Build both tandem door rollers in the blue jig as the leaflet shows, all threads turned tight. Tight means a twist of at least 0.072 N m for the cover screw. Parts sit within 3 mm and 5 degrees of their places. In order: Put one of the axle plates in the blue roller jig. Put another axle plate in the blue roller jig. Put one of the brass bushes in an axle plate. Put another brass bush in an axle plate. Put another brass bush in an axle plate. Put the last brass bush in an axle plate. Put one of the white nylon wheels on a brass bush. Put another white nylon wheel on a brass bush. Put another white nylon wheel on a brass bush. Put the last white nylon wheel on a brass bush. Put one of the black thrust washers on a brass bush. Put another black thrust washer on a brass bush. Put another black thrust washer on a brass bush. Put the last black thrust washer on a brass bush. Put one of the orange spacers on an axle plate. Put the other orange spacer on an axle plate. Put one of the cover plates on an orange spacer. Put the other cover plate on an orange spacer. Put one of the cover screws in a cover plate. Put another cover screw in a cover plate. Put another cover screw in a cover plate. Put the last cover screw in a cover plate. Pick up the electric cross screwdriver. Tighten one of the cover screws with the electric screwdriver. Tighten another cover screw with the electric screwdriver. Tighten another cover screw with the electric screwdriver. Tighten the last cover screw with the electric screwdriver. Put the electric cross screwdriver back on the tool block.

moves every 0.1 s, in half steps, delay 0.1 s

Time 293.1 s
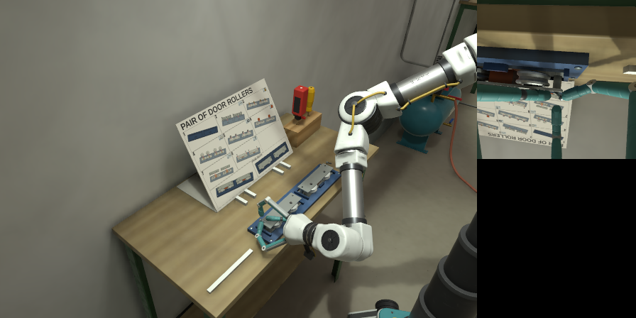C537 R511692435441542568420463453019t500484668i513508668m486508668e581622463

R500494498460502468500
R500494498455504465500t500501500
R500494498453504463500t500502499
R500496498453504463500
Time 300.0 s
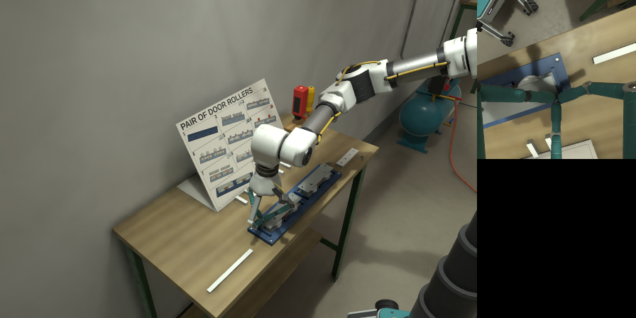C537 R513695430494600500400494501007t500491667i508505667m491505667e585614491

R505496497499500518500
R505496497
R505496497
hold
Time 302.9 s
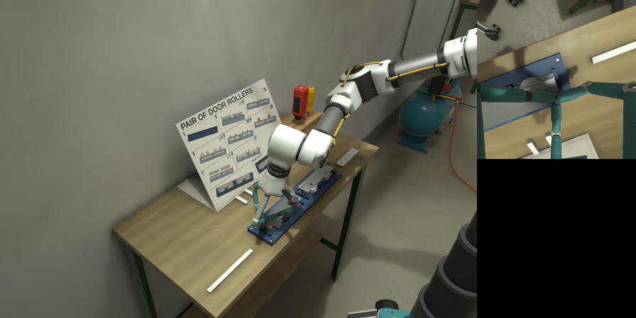C537 R514695430483599500401483501007t500491667i508505667m491505667e589616496

R503504496t500501499
hold
hold
hold
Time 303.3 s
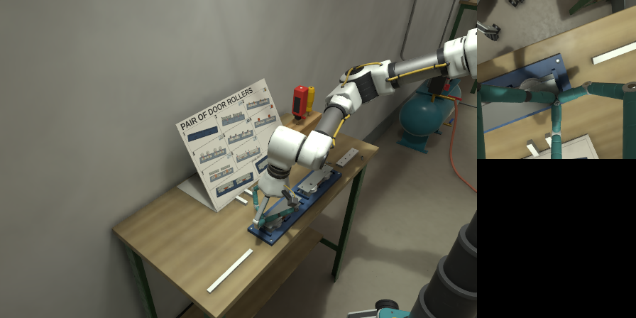C537 R514696430483599500401483501006t500491667i508505667m491505667e589617496

hold
R502496498
R504496499500498502500
hold
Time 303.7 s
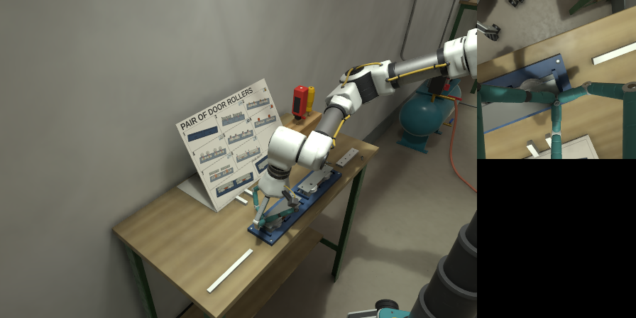C537 R514696430483599500401483501006t500491667i508505667m492505667e590617496

R506498499
Rt500501500
R505500497t500501501i499499501m501499501
R501500496t500504501i497498501m504498501
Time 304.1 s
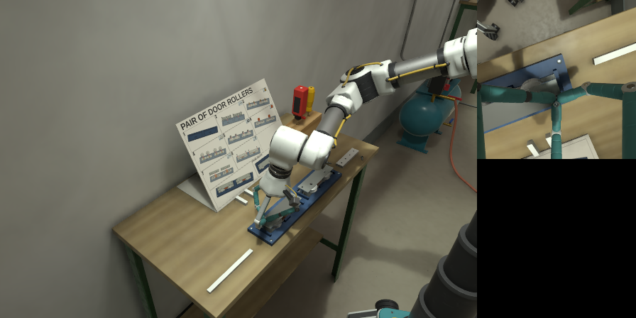C537 R515696430482598500402482500004t500492666i507504667m493504667e590617497

Ri496498501e496494499
R498500498t500501499i499499499m501499499
R498498498i498499497m501499497
R498498498
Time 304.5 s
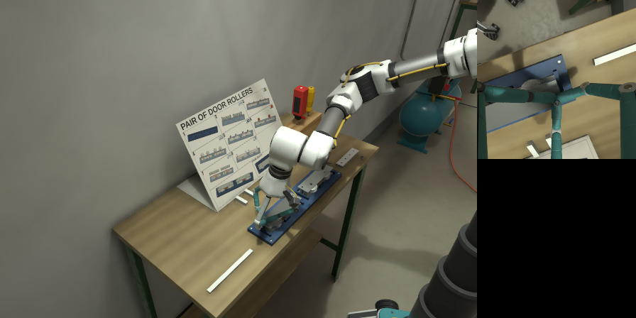C537 R515696430482598500402482500001t500493668i506504669m494504669e590617497

Ri499499499
Rm502500500
R500498498
hold
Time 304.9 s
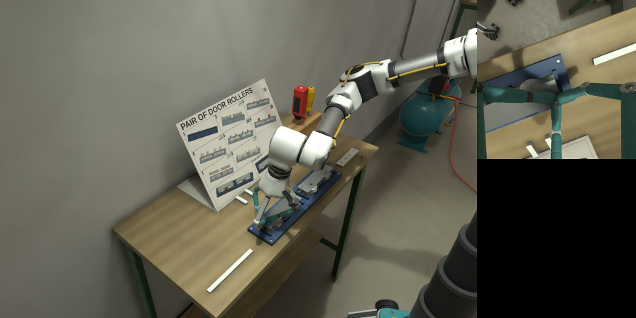C537 R514696430482598500402482500001t500493667i506503667m494503667e590616496

hold
R502498498501502496500
R502498498501502492500
R500498498502500488500
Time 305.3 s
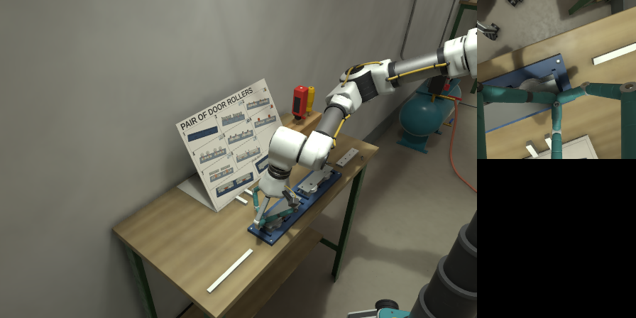C537 R514697430483598500402483501001t500493667i506503667m494504667e589616496

R500498498500500486500
R500498498500500486500i498500499m501498499
R502498498500500488500
hold
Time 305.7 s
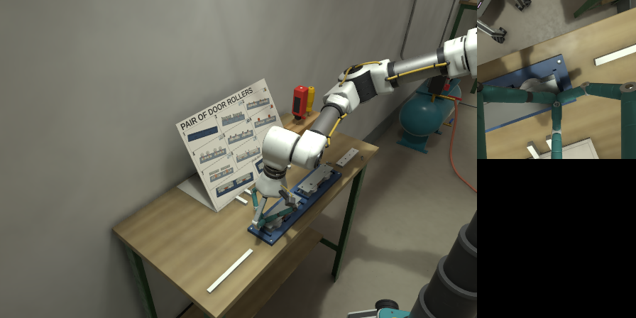C537 R514697430489599500401489501001t500493667i506503667m494504668e587615494

hold
R502498498
hold
hold
Ri499499500m501500500
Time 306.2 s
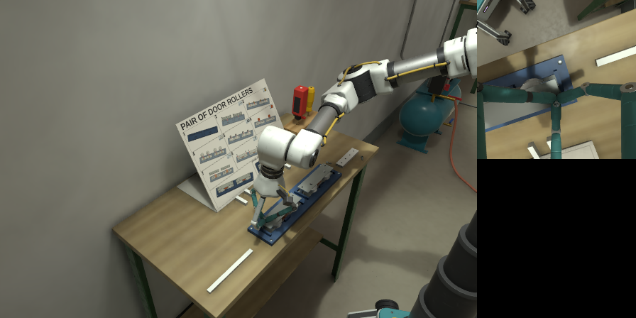C537 R515697430493600500400493501001t500493667i506504667m493503667e587615493

Rt500501500i499500500m501500500
Rt500499500i501501500m499500500
Rt500498500i502501500m498501500
Rt500497500i502501500m497501500
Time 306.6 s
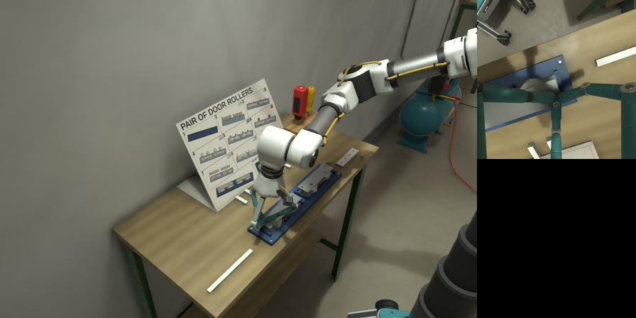C537 R515697430493600500400493501002t500493667i506504668m493503668e587615493

Rt500497500i503502500m497502500
R502496498t500496500i504502500m497502500
R502494498
Rm499501500
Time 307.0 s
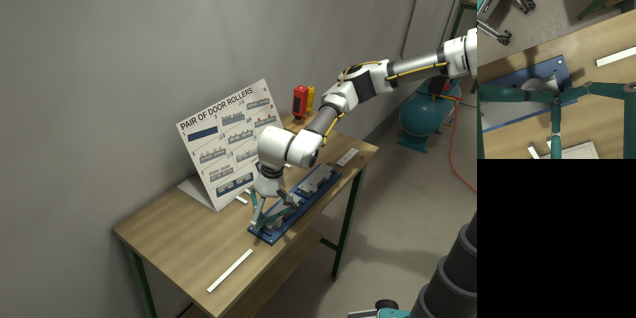C537 R515697430493600500400493501010t500488667i510506668m490505668e587615493

R500494498
hold
hold
hold
R508478503500504500500t500498501i501500500m499501500
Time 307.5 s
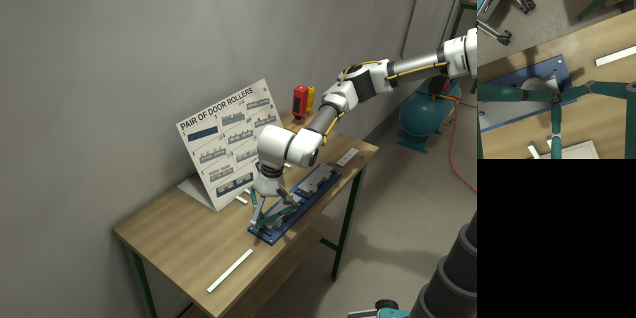C537 R515696430493600500400493501014t500487667i511507668m489506668e586615493

R516464514500508500500
R538462544500520498500t500499500
R560474573498532498500
R581488599498542498500e571500599
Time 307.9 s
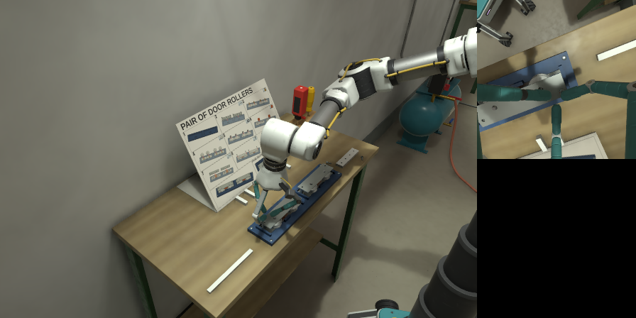C537 R518692434493600500400493507016t500485668i512507668m488507668e588614496

R591494612498546498500
R594496617499548496500
R594496617499548496500
R594498617499550496500
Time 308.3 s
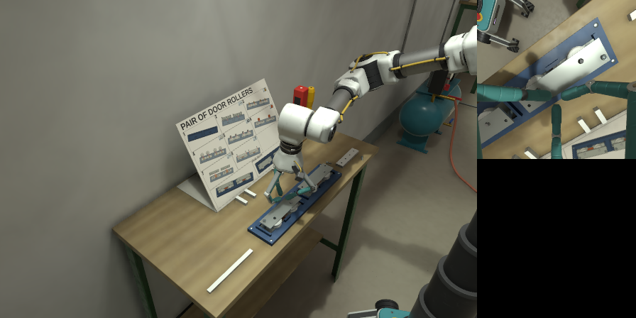C537 R531691451494600501405494530016t500485668i512507668m488507668e600614512

R595498615499550496500
R594498617499550496500e610476589
R596498617499550496500
R596498617499550496500
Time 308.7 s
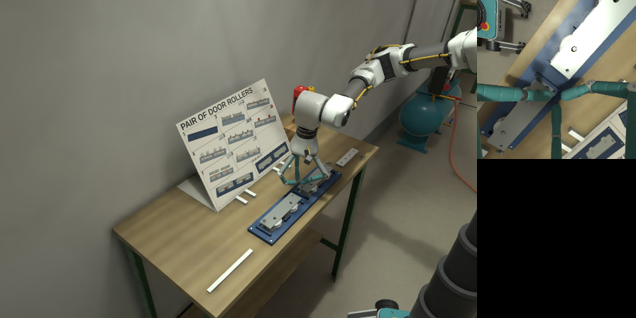C537 R546691469496600501416496555016t500485668i512507668m488507668e616613526

R597498615498550498500
R595500615498550498500
R594504617498548498500
R592510616499548496500
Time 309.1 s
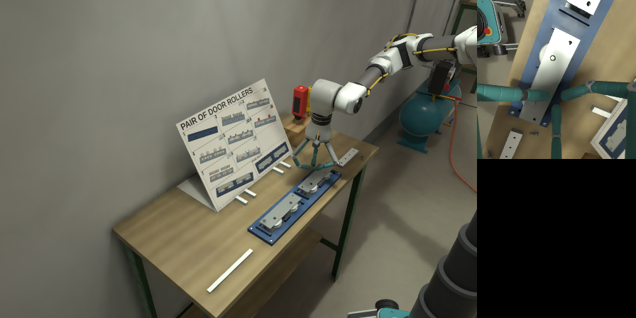C537 R561692487497600500434498575016t500485668i512507668m488507668e635607537

R593514614501548496500
R591518610501548496500
R586522603501546496500
R567528580500536498500
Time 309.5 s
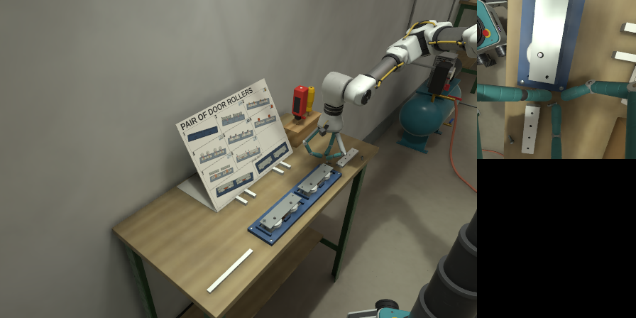C537 R575694505499600500455499589016t500485667i512507668m488507668e653599544

R543534553500524500500
R522528527
hold
hold
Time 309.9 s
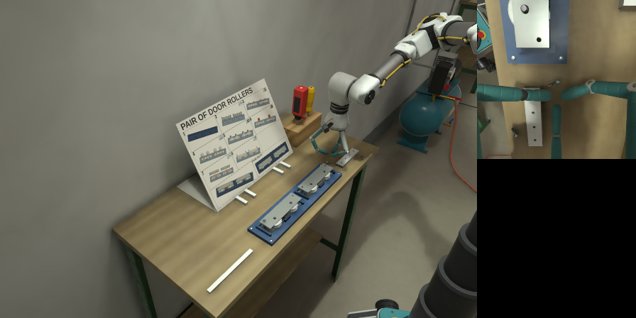C537 R582699514500600500467500595016t500485667i512507668m488507668e661594546

hold
hold
R492510487500504500500
R483522477500508498500e475520494
R481532475
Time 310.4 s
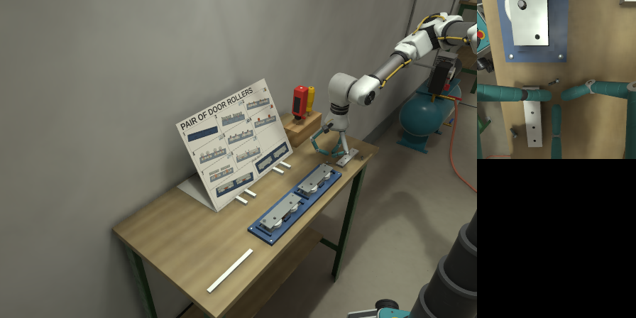C537 R582700514500600500468500595016t500485667i512507668m488507668e661594546

R484534482
R494528487
R499520494
R501512494500502502500
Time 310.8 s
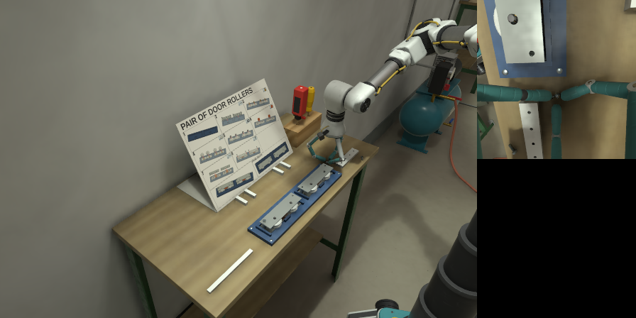C537 R579705511501600500471500596016t500485667i512507668m488507668e657598545

hold
hold
R502498498
hold
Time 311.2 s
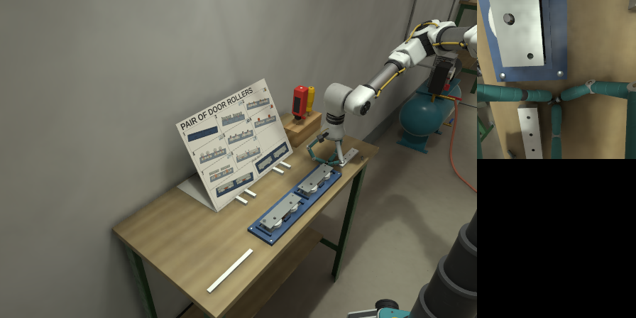C537 R579707511500600500472500596016t500486667i512507668m488507668e657599544

Rt500499501
Rt500502501i497499500m503498500
Rt500505501i495497500m505497500
R502500498t500505500
Rt500505500i495497500m505497500
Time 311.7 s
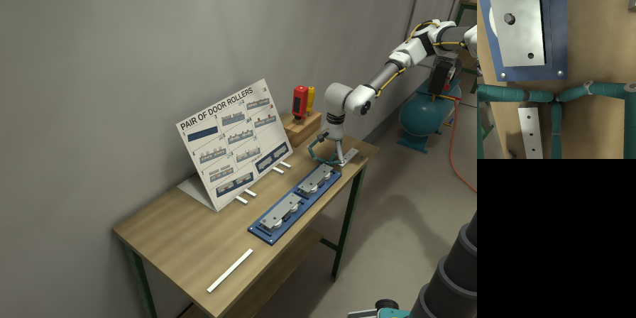C537 R579707511500600500472500596008t500489668i509505668m491505668e657599545

R500500498t500505500i495497500m505497500
Rt500501500i498499499m502499499
Rt500501498i497498497m503499497
hold
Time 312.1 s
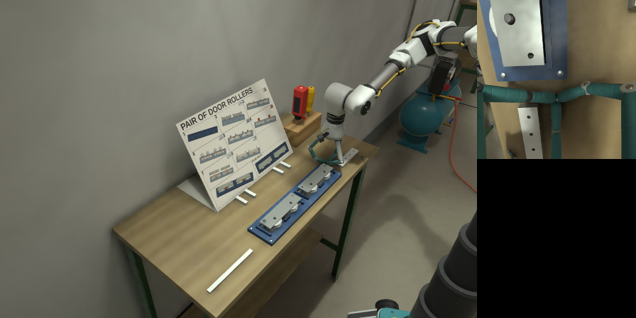C537 R579707511500600500472500596004t500492668i507504669m493504669e657599544

Rt500501499
hold
hold
R497478492500496502500
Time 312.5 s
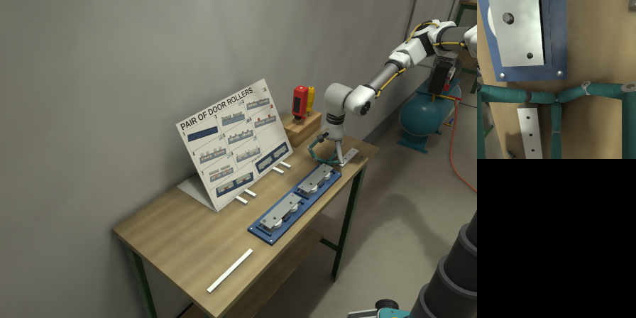C537 R579707511500600500472500596003t500492667i507504667m493504667e657599544

R492456483495490505500
R475430460486472514500
R461416438476456525500
R444414415471442534500
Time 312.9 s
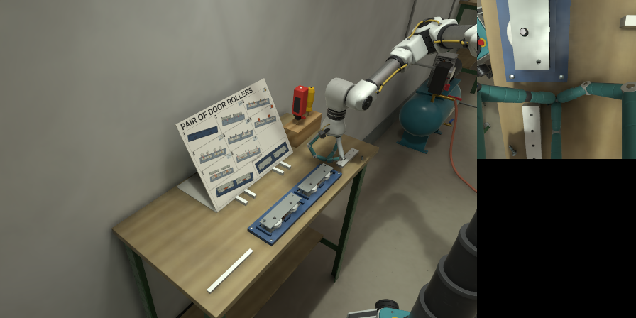C537 R577701508496600496464502593004t500491667i507504668m493504667e658597545

R434420399468436542500
R425440388469432546500
R420460381470432550500
R417480375474434553500
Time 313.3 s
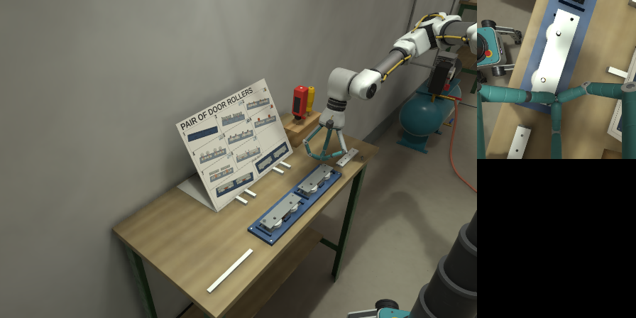C537 R565689492480595476434505575004t500491667i507504668m493504667e659593546

R415494373478438557500
R415502373479442562500e466548483
R415506373482444566500
R419508377484448566500
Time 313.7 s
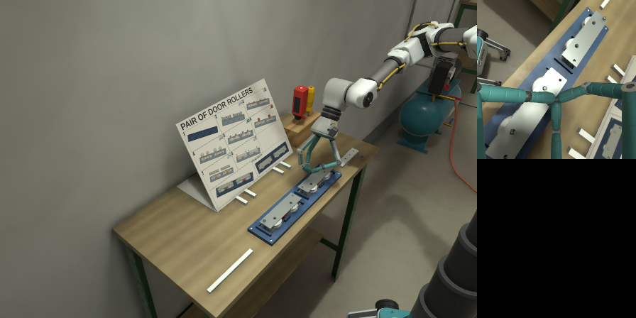C537 R550688471465582455414490549004t500491667i507504667m493504667e655600544

R424510384487452563500
R440516409489464549500m502500500
R459520435493474535500
R477518462495486521500
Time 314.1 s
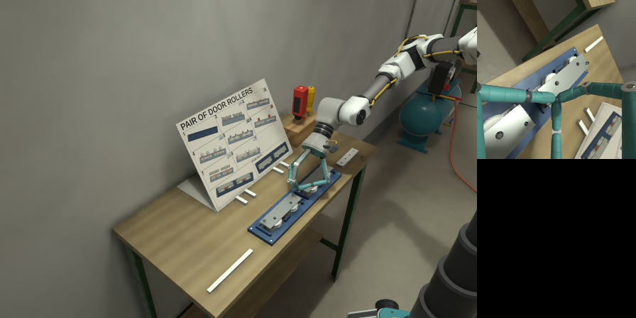C537 R538689454455566440411465529004t500491667i507504668m493504668e647609540

hold
hold
hold
hold
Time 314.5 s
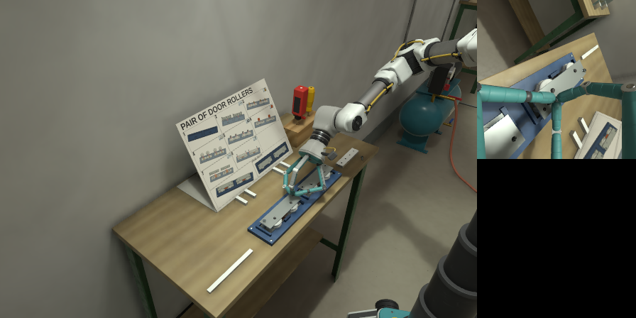C537 R536690450453562437412459526004t500491667i507504668m493504668e645612538

hold
R502498500491500509500
R503498505482500516500
R503502510473500522500e520502503
R500500512470500526500e534532491
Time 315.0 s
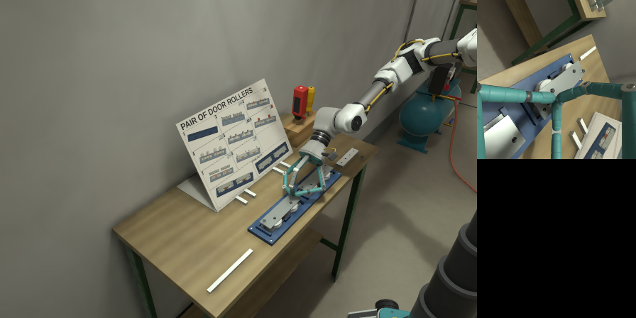C537 R536690450451558435413458527004t500491667i507504668m493504668e645612538

R499496510470500526500e544556478
R499492504479500519500e537550479
R500490500486500512500e524532485
R500492498e513514494
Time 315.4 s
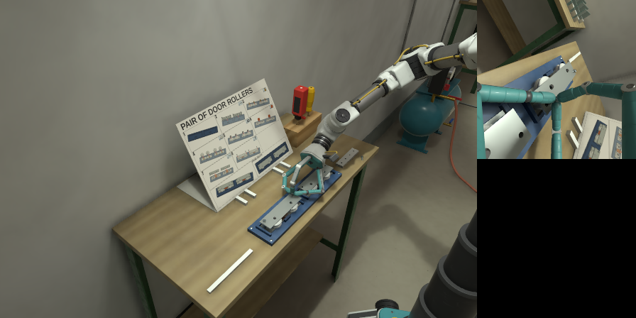C537 R535690452445541427419452534004t500491667i507504668m493504668e650617536

Rm503499498e507508497
hold
hold
R503502496
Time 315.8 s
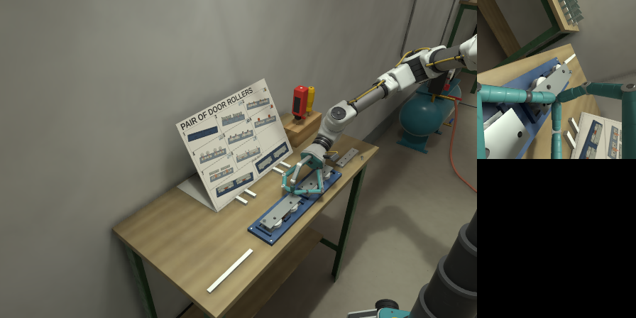C537 R535689452444538426420451535004t500491667i507504667m493504667e651619535

R501504496
R501506496
R501506496
R500506498
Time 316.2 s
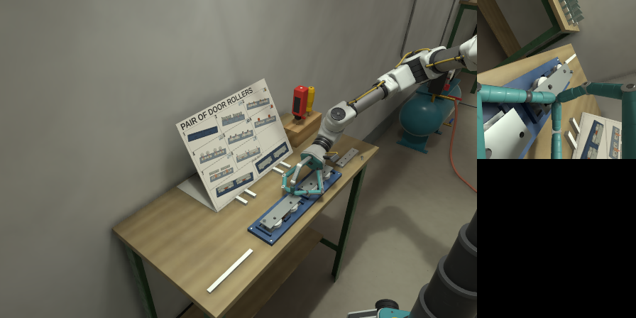C537 R535690452444537426420451535004t500491667i507504667m493504667e651620535

hold
R502502498
R503502496
hold
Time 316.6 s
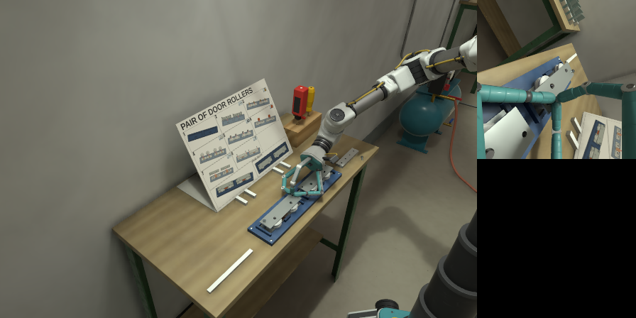C537 R535691452444537426420451535004t500491667i507504667m493504667e651620535

hold
hold
Rt500501500i497499498m501499499
Ri499500499m501500500
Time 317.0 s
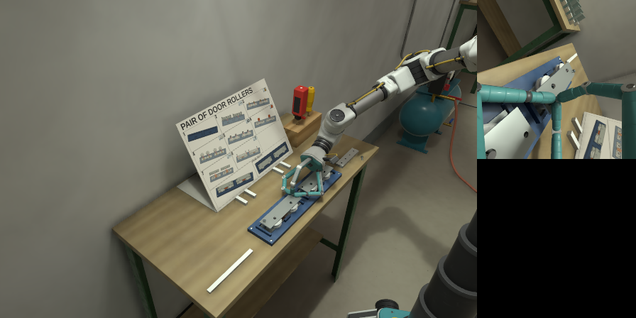C537 R535691452444538426420451535004t500491667i507504667m493504667e652621534

Rt500499500i501500500m499500500
Rt500498500i501500500m499501500
R500498498t500497500i502501500m498501500
Rt500497500i502502500m497502500
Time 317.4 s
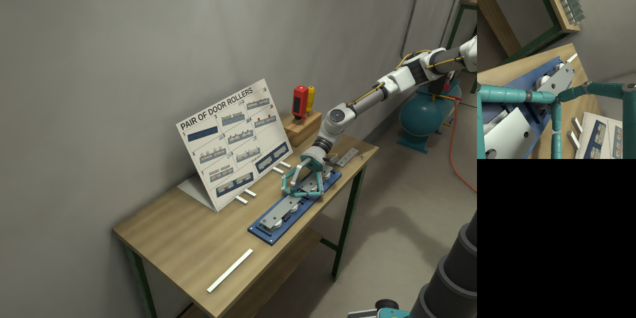C537 R535691452444538426420451535005t500491667i509504668m493504667e652621534

Rt500494500i505503500m494503500
Rt500493501
Rt500493501
Rt500494502
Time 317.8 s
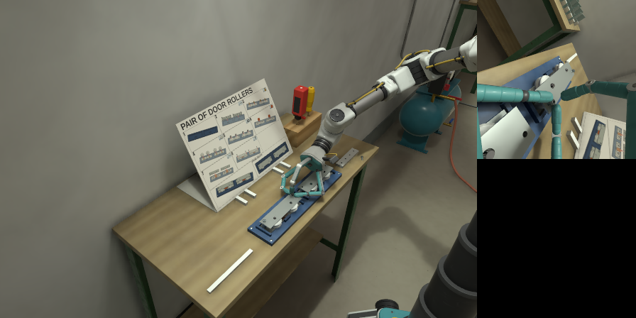C537 R535691452444538426420451535016t500487666i513507668m487507667e651621534

R503500496502500500500
R505500497504500499500t500495503
R505498497507500497500
R505498495514500490500
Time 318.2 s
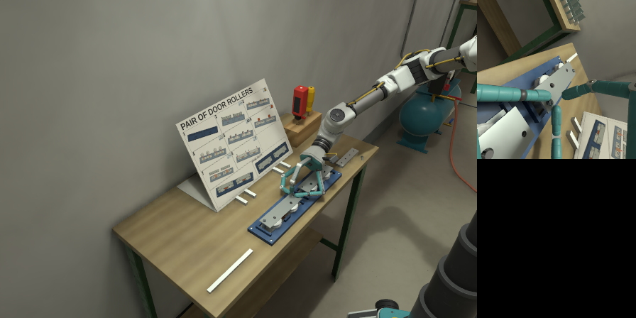C537 R535691452444538426420451535019t500484666i514507668m486508667e651620535

R505496495518500484500
R503496496525500479500
R503494494529502478500
R503494494534502477500
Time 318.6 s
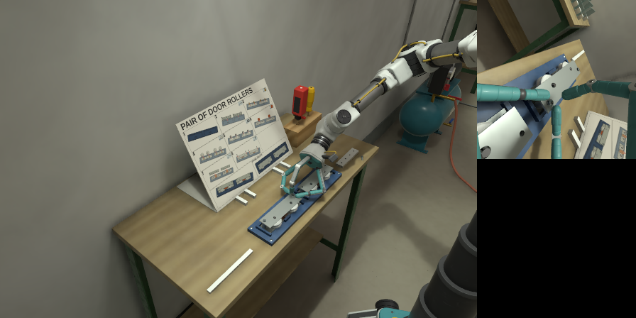C537 R535692452448548430417454531020t500482668i514507668m486508667e646612538

R503494492538502473500
R501494494543502470500t500499501e462490495
R499494496545502466500t500501501
R496494497548504464500t500503499
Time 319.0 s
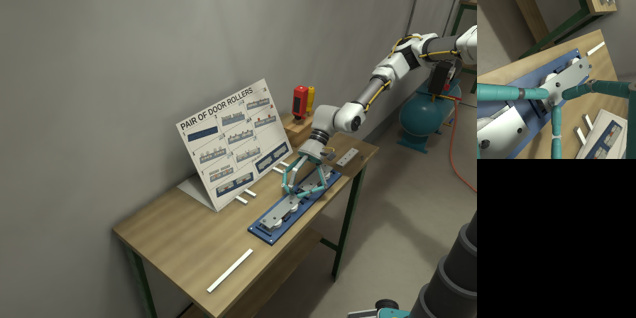C537 R536693453456568441410462522021t500480669i514507668m486508667e641608539

R498498500548504464500t500504499
R498498498550502465500t500503499
R498500498550502465500
R498500498545500466500
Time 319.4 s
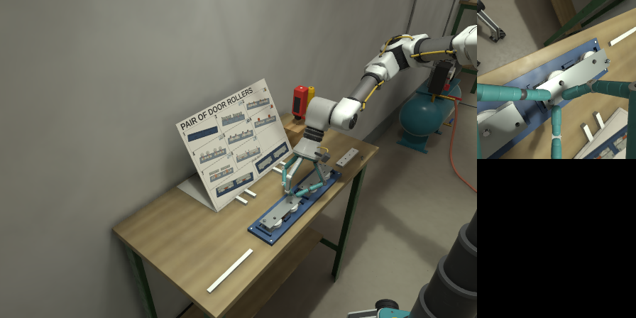C537 R537694454470587460405475516019t500484668i514507668m486508667e629608535

R500500498532500476500
R500498500520500487500
hold
hold
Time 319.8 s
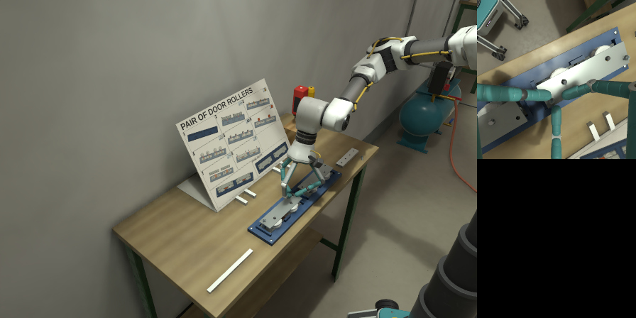C537 R537695455484596478402486512018t500485668i514507668m486508667e617608529

hold
hold
R510484503502490500500i499500500m501500500
R521472511504476503500
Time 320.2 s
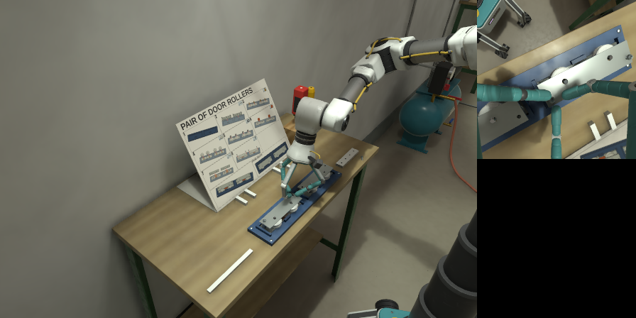C537 R537695455484597480402487512018t500485668i514508668m486508667e617607529

R537472524507454505500
R551482536511436508500
R562490543515422510500e545460539
R568494548516416512500
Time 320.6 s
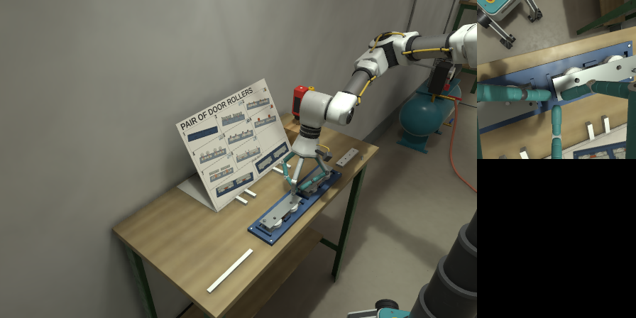C537 R543692459486597480402484488017t500485668i513508668m487508667e619604532

R570498548516412512500
R570498548517412510500
R570498548517412510500
R570498548517412510500
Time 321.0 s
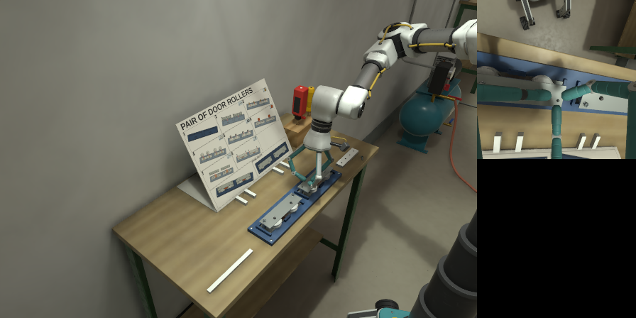C537 R553692467488598483420481444017t500485668i513507668m487508667e627598538

R570498548515412510500
R570498548515412510500
R568498550515412508500
R570498548515410508500
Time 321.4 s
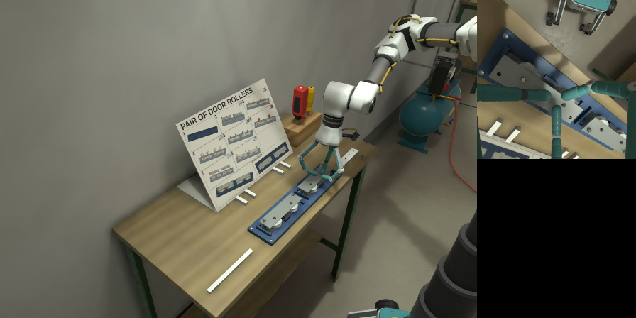C537 R564692476490598486455483412017t500485668i513507668m487508667e637594542

R568496548513410506500e562466521
R570496548513410506500e564464519
R570498548513410506500e566464518
R569500550513410506500
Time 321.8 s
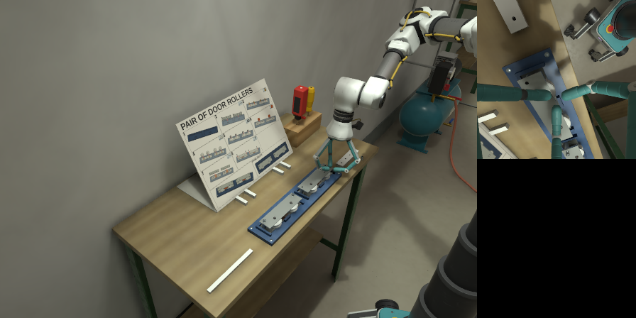C537 R575692484492599489502489401017t500485668i513507668m487508667e646589546

R570502548512410504500
R569504550512410504500
R570506548512410504500
R570506548510410501500
